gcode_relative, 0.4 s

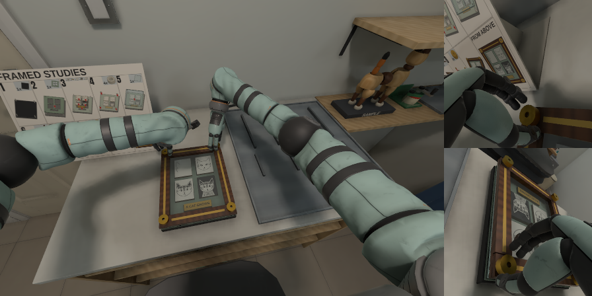R 538 -90 62, 0 -1 -100, -86 52 0, 32, tips 13 17 104, 20 62 105, 5 62 105. L 538 91 61, 0 0 -100, -72 -69 0, 32, tips 13 -17 104, 20 -61 106, 5 -62 106. Base. Head -12 42. Camera 142 -17 513, 63 -15 -76, -20 -98 3

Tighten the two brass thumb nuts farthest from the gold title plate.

T1 G91 G1 X0.5 Y0.0 Z-2.1 A0.2 B-0.1 C-0.4 S25.9
T1 M100 (thumb) -0.2 6.4 0.0
T1 M100 (index) 0.0 -4.1 0.0
T1 M100 (middle) 0.0 -5.0 0.0
T2 G91 G1 X0.9 Y-0.3 Z-2.2 A-0.5 B0.0 C-0.4 S25.1
T2 M100 (thumb) -0.1 -6.0 0.0
T2 M100 (index) 0.0 6.1 0.0
T2 M100 (middle) 0.0 6.1 0.0
